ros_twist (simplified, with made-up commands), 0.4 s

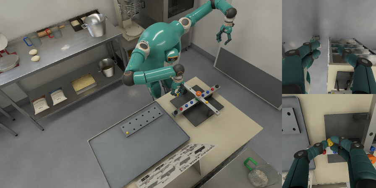R 409 -252 147, 0 4 -100, 14 99 4, 4, tips 0 -10 144, 12 11 146, -12 10 145. L 340 369 221, 1 0 -100, 99 -14 1, 40, tips 0 29 146, 12 -29 146, -12 -28 146. Base. Camera 892 -880 1099, -53 36 -76, 65 75 -10

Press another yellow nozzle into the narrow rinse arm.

right_twist: {linear: {x: 0.041, y: 0.219, z: 0.043}, angular: {x: 0.00, y: 0.00, z: 0.00}}
right_gripper: {position: 0.000}
right_thumb: {thumb_x: 0.000, thumb_y: 0.000, thumb_z: 0.000}
right_index: {index_x: 0.000, index_y: 0.000, index_z: 0.000}
right_middle: {middle_x: 0.000, middle_y: 0.000, middle_z: 0.000}
left_twist: {linear: {x: 0.000, y: 0.000, z: 0.000}, angular: {x: 0.00, y: 0.00, z: 0.00}}
left_gripper: {position: 0.040}
left_thumb: {thumb_x: 0.000, thumb_y: 0.000, thumb_z: 0.000}
left_index: {index_x: 0.000, index_y: 0.000, index_z: 0.000}
left_middle: {middle_x: 0.000, middle_y: 0.000, middle_z: 0.000}
cmd_vel: {linear: {x: 0.000, y: 0.000}, angular: {z: 0.000}}
